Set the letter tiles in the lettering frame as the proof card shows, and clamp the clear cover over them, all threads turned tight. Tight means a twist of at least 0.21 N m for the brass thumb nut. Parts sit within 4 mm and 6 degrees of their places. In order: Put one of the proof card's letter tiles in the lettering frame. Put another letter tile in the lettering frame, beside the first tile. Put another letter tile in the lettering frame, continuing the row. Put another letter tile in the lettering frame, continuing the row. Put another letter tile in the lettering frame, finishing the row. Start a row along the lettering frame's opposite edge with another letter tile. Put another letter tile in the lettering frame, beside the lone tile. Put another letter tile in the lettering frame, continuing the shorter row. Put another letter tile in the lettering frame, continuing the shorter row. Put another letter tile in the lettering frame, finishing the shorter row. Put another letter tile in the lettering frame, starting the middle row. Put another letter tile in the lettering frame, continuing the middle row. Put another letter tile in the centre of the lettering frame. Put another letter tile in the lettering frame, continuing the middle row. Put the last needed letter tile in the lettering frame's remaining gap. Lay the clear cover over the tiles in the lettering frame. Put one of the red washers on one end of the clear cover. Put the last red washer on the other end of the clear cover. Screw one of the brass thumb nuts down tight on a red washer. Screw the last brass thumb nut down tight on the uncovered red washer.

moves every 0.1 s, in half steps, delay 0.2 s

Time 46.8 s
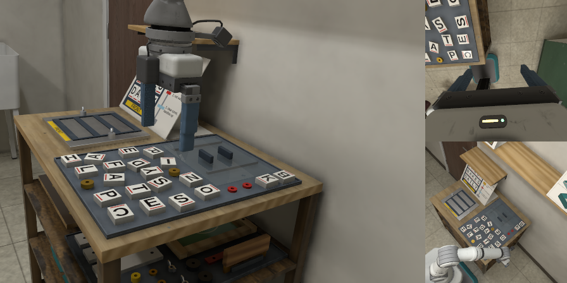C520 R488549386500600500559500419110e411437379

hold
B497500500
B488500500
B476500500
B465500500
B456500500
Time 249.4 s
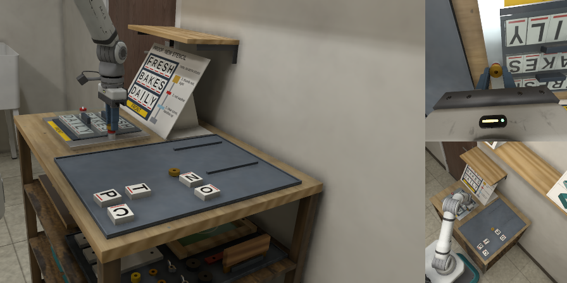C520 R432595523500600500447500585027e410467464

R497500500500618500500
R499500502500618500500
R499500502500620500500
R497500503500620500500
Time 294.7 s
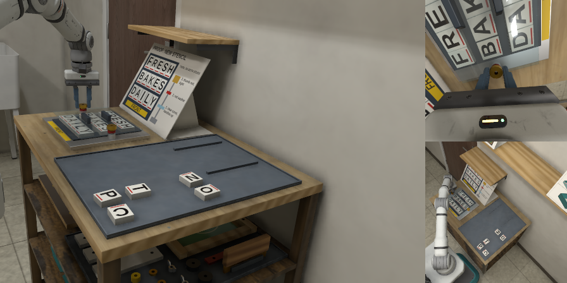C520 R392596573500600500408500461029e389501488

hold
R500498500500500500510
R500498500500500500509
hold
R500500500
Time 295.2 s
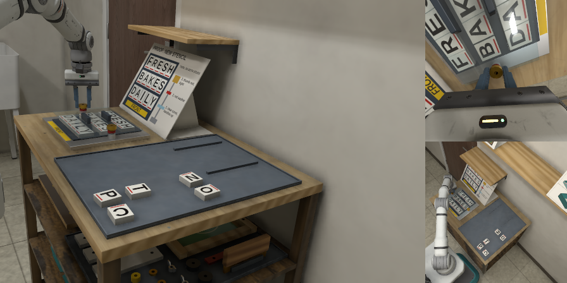C520 R392596573500600500406500467029e389501488

R500500500500484500500
R500500500500456500500
R500500500500426500500
R500500500500402500500
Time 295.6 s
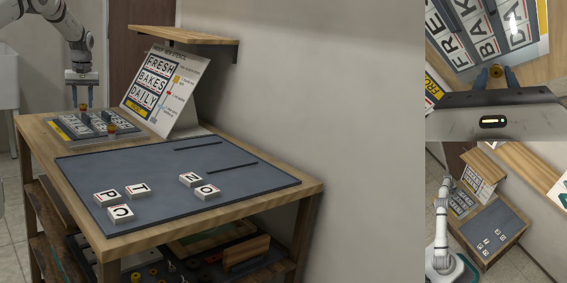C520 R392596573500600500407500463038e389501488

R500500500500386500500
R500498500500382500500
R500498500500380500500
R500500500500380500500
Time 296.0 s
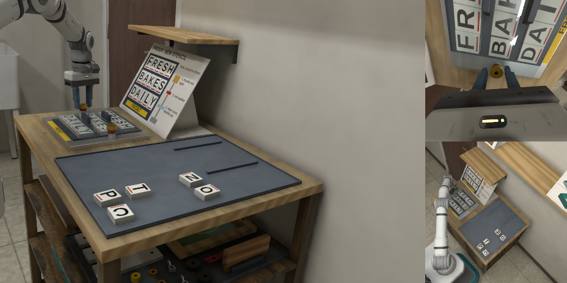C520 R392596574500600500448500415038e389501488

R500500500500380500500
R498500499500380500500
R498500499500380500500
R500500500500380500500
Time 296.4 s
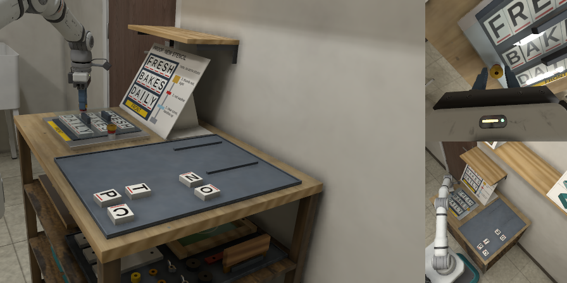C520 R392596574500600500530500405038e389500488

R500498500500382500500
R501498498498382499500
R501500498498380499500
R500500500500380500500
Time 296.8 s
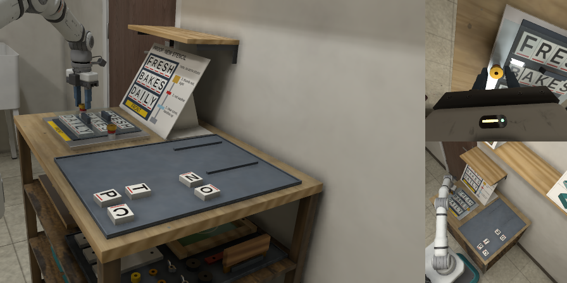C520 R392596574500600500591500460038e389500488

R500500500500380500500
R500498500500380500500
R498500499500380500500
R500500500500380500500
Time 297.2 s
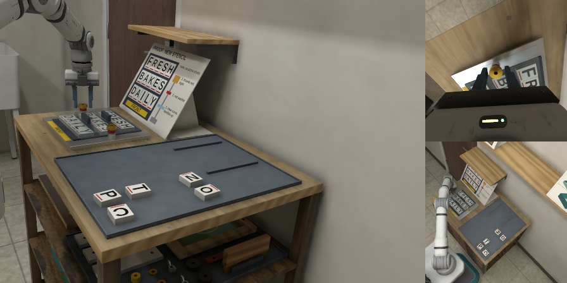C520 R393596573500600500591500542038e389500488

R500500500500380500500
R500500500501382498500
R500500500501396498500
R500498500500420500500
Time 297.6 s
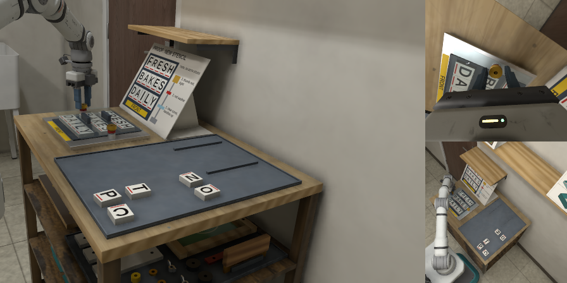C520 R392596573500600500527500596038e389501488

R500498500500450500500
R500500500500476500500
R498500499500494500480
hold
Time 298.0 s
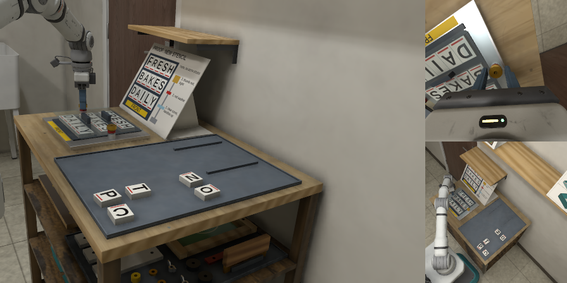C520 R392596574500600500469500595038e389500488

R500500500
hold
hold
hold
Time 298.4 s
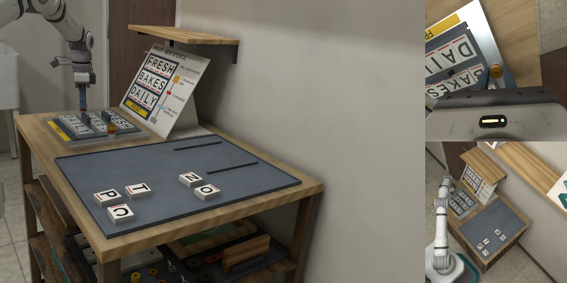C520 R392596573500600500467500594030e388500488

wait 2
R500498500500528500500
R500498500500558500500
R500498500500586500500
R500498500500604500500
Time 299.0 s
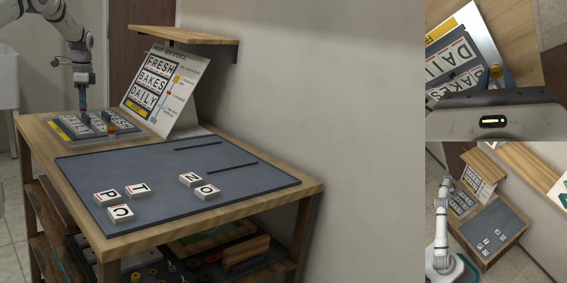C520 R392596573500600500479500598029e389500488

R500498500500612500500
R500498500500614500500
R500498500500616500500
R500498500500616500500
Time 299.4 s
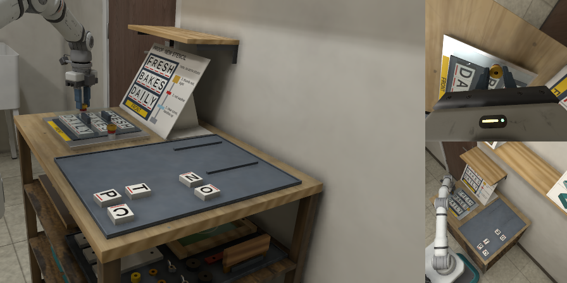C520 R392596573500600500549500587029e388500488

R500498500500616500500
R500498500500616500500
R500498500500616500500
R500498500500614500500
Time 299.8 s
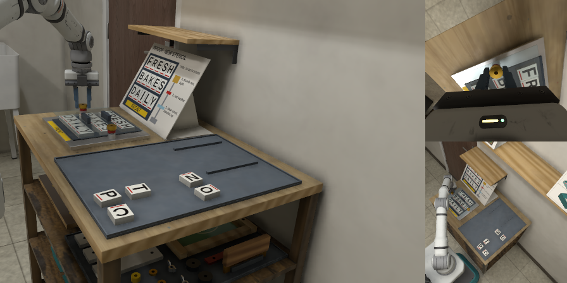C520 R392596573500600500597500523029e388500488

R500498500500614500500
R500498500500616500500
R500498500501616498500
R500498500501616498500
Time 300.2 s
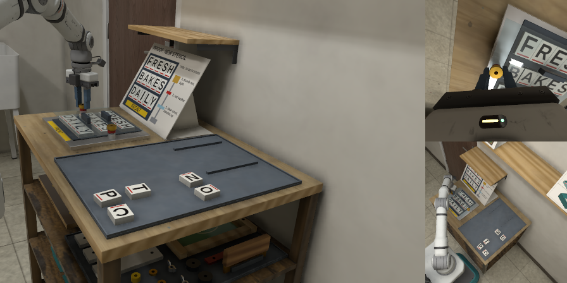C520 R392596573500600500583500444029e389501488

R500498500500614500500
R500498500502616501500
R500500500502616501500
R500500500500616500500
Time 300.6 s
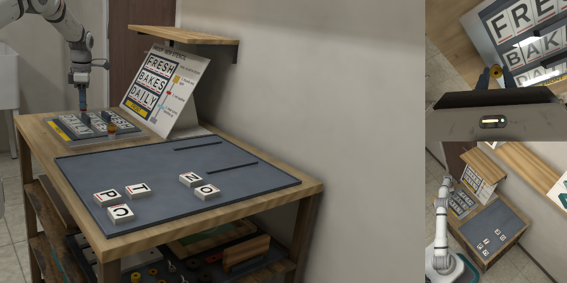C520 R392596573500600500516500401029e388501488

R499500502500616500500
R499500502500612500500
R500500500500592500500
R502500501500568500500
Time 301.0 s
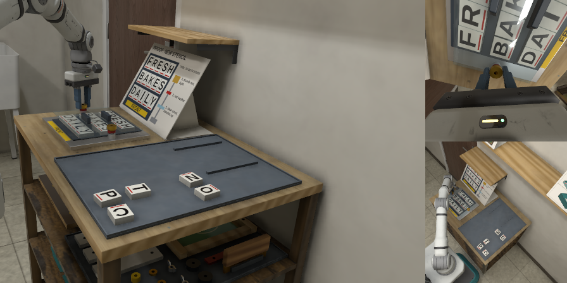C520 R392596573500600500439500420029e389501488

R500500500500538500500
hold
hold
hold
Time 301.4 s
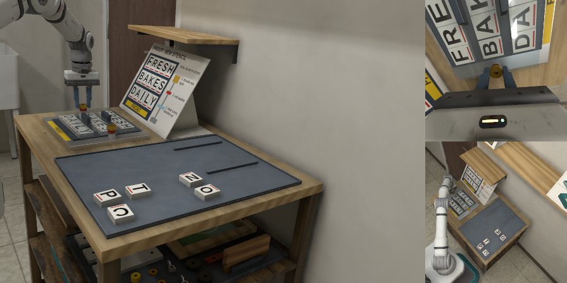C520 R392596573500600500413500451029e389501488

R500500500501500498512
hold
hold
R501500498500498500500
hold
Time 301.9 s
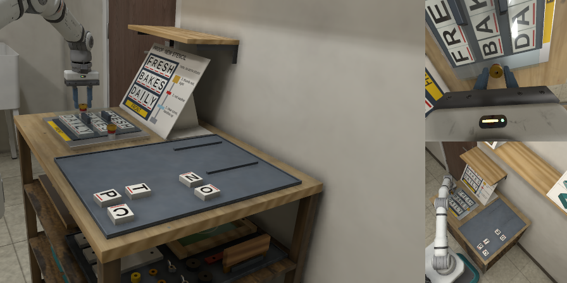C520 R392596573500600500413500452039e388501488

hold
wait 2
R500480500
R500460500
R499432494
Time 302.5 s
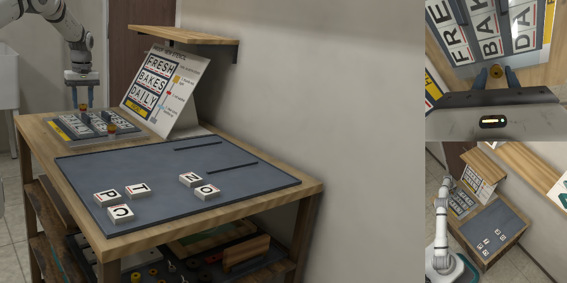C520 R392596573500600500413500451040e388500488

R498416483
R497406462
R495412439
R495420424
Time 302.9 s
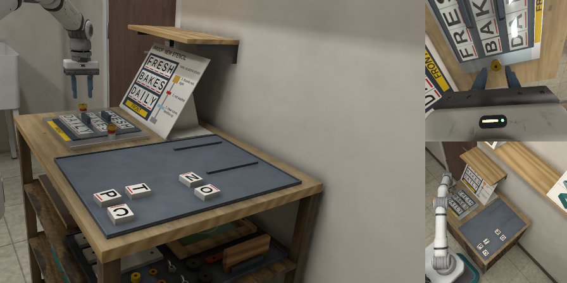C520 R392584572500600500413500451040e388492485

R494430415
R494440415
R494448418
R496462435
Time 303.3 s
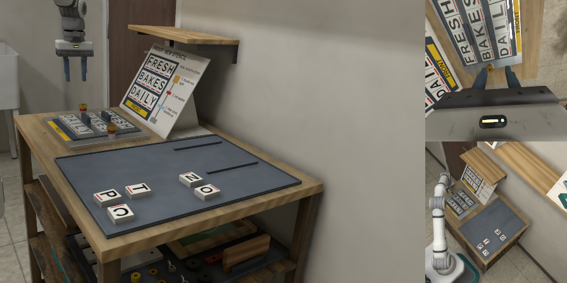C520 R392568558500600501413501451040e388471472

R497474456
R499490479
hold
R500500500
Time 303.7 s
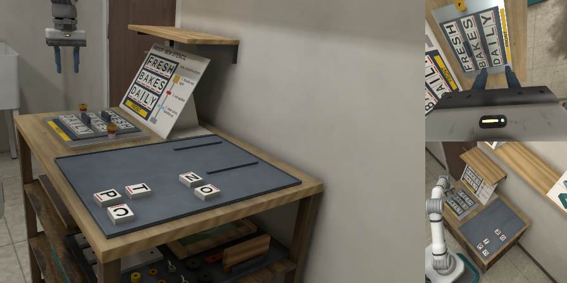C520 R391559544500600501413501451040e387459461

hold
hold
hold
hold
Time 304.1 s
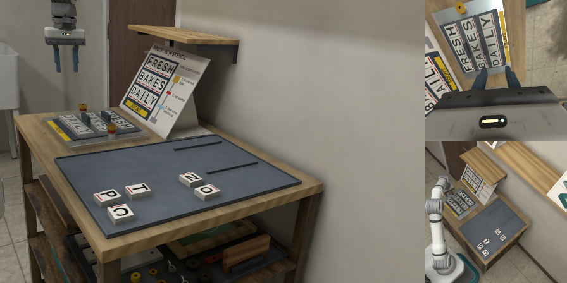C520 R391559544500600500413500451040e387458460

hold
hold
hold
hold
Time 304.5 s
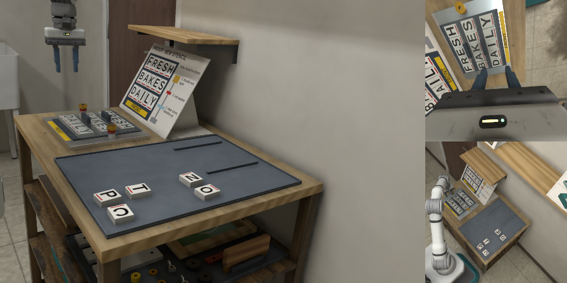C520 R391559544500600500413500451040e387458460

hold
hold
hold
hold
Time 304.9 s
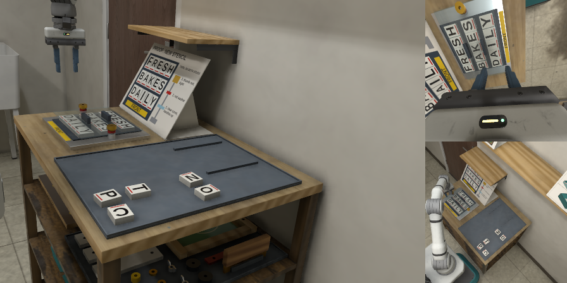C520 R391559544500600500413500451040e387458460

done
